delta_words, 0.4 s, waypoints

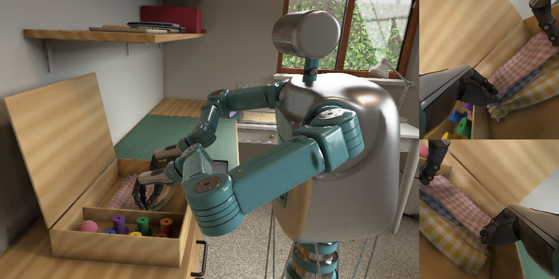R -161 491 1005, -27 96 2, -96 -27 6, 0, tips 13 37 125, 24 46 124, 9 50 126. L -174 490 821, -27 96 2, 96 27 -6, 0, tips 16 -39 125, 25 -51 126, 8 -52 126. Base. Camera 532, 1 32 95, 100 -4 0

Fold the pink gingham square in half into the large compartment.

R right 0t504521493i497493497m497490495 L right 1 down 2 tipaway 0t501480493i496510496m498510495 B500500500
